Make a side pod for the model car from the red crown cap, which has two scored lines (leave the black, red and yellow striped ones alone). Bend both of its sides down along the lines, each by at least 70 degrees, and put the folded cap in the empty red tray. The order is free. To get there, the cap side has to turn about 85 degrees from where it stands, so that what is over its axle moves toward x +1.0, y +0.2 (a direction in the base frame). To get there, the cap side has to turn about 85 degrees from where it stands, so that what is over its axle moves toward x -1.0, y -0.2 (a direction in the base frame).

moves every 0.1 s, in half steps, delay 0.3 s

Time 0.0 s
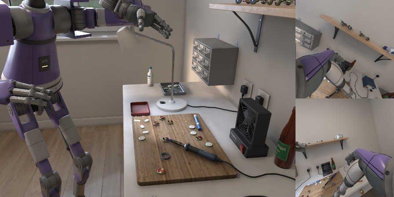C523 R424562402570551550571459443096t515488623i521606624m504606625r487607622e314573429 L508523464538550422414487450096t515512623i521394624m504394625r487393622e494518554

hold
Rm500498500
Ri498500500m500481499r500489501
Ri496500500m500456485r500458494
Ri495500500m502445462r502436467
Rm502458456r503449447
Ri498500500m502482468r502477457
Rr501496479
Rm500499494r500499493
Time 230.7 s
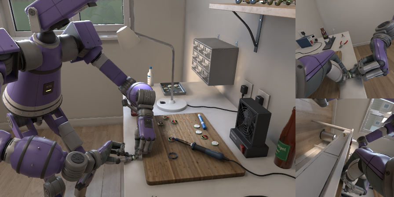C523 R483635430592534520481494598000t515538624i516554625m506544574r490540566e379585394 L490632431470594481463507593000t512461623i516444625m506456574r490460566e477605533

Ri498512503 L476522495t520510502
R524508505 L476522495502502505500
Lt521511502
Rt507498500i498514503 L476522495t522511502
hold
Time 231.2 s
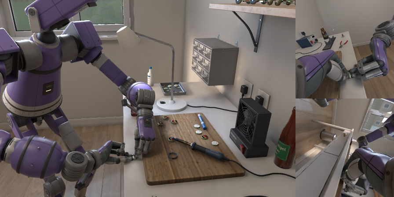C523 R483635430592534520481494598000t514539625i516554625m506544574r490540566e379585394 L490632431471594481463507593000t511461624i516444625m506456574r490460566e477605533

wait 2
R524508505i497515503
hold
Rt508498500i498516503 Li500501500
Lt523511502
hold
Ri497517504
R521508503t508499501 L478520496
R518508504t504501500i498508502 L482518496
R514508502t502509497i501494497m500500498r500500498 L485514495t523511502
R510508503t502513496i502490495m500500497r500500497 L488510497
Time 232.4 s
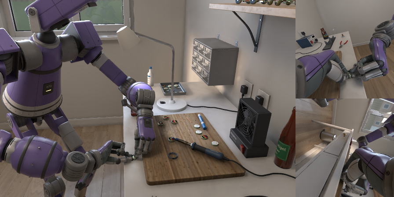C523 R483635430592534520481494598000t515537624i516554625m506544574r490540566e379585394 L490632432471594481463507593000t511462624i516445625m506456574r490460566e477605533

R504506502t501509498i501493497m500500497 L496508498t515508500i500499500
R498506499t501505499m500500497r500500497 L504502500t504502500
R496506498t501506498i501493497m500500497r500500497 L506496501t501499500
Rt501504499i501495498m500500497 L506492501t498496500i500499501
Rt501502500i500497499m500500497r500500497 L506486501t489493499
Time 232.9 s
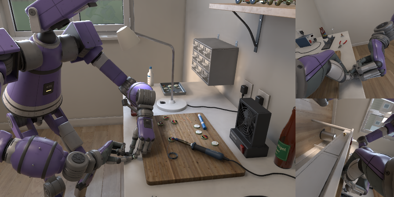C523 R483635430592533520481494598000t514542623i517553625m506544571r490540563e379586394 L489632431468593482464506593005t530471626i516446625m506456574r490460566e477605533

Rt501500500m500500497r500501498 L506480501t486493499
Rt501500500i500498500m500500499 L506480501502490501500t488494499
Rt501499500i500499500m500500501r500501501 L505488503505476504500t493497499
Rt501499500m500500502r500500502 L503494504507468508500
Rt501498501m500500503r500500503 L503496504507464508500
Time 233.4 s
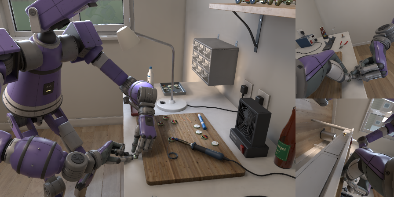C523 R483635430592533519482494598000t514542623i516554625m507544566r490541559e379586394 L491628432468593481461505592000t518464625i516444626m506456574r490460566e478604533

Ri500500499m500500503 L501496503508464506500
Rr500500502 L501498503508464506500
Ri500501500m500500502r500500502 L501498503508464506500
L501498503508464506500
Rt501501499i500498500 L500498500507464508500
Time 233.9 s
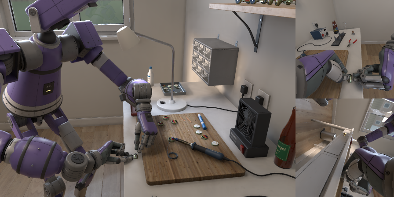C523 R483635430592533519482494598000t514540624i516554625m507544570r490541562e379586394 L491626433469592478436497577000t515463624i516444626m506456574r490460566e476606532

Rm500500499r500500499 L502498501507464508500e496502480
Rt501500500i500499500 L499498502508464506500
Rt501499500 L499498502508466506500
L500500500507464508500
Rm500500501r500500501 L502500501510464507500
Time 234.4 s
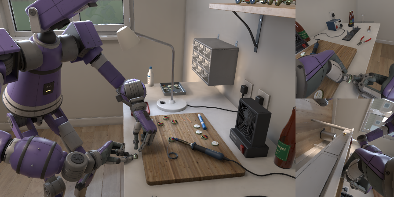C523 R483635430592533519482494598000t514541623i516554625m507544571r490541563e379586394 L492626433471592474415487551000t515463624i516444626m506456574r490460566e474607527

L500500500510466507500
Rt501501500i500498499 L500500500508466506500
Rt501502500i500497499m500500499r500500499 L500500500505474504500
Rt501503500m500500498r500500498 L500500500504488502500
Ri501496499m500500497r500500497
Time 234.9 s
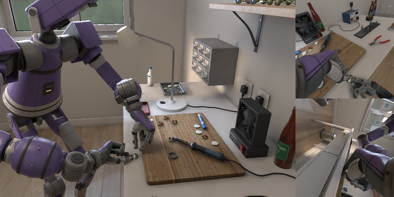C523 R483635430592533519482494598000t514540623i516554625m507544571r490541563e379586394 L492625433474592471404478516000t515463624i516444626m506456574r490460566e471608519

Ri500497499 L500500500500500500500
Rt501501499i500498499
Rt501499500i500499500
Rm500500501r500500501 Lt505498500i499494501m500500502
Rm500500502r500500502 Lt528487496i499468501m499499518r500501508
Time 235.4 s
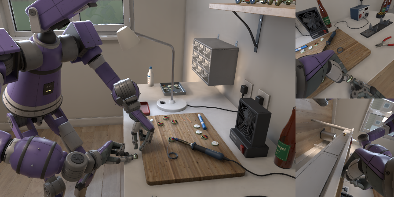C523 R483635430592533520482494598000t514541624i516554625m507544568r490541561e379586394 L492625433475592471403477511000t515463624i516444626m506456574r490460566e470608518

Lt545470483i502436490m498467548r498489537
Lt543456467i505428476m497414541r495445553
Lt519450458i506447472m499396508r493402526
Lt500461465i509472478m500423480r495411498
Lt491478480i507492493m500467485r498450481
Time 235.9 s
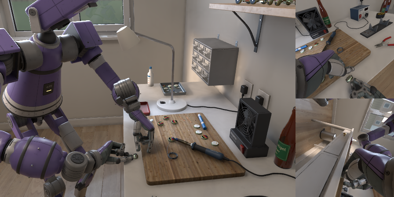C523 R483635430592533520482494598000t514540624i516554625m507544570r490541562e379586394 L492625433475592471403477511017t560437610i517385619m504425623r488449605e470608518

Lt492492494i503503504m500497497
Lt496506506i494527521m499523514r500504503
Lt493522512i490559528m499573511r502551518
Lt483537512i493579519m501593481r506591496
Lt471545501i498562506m501581457r507587458
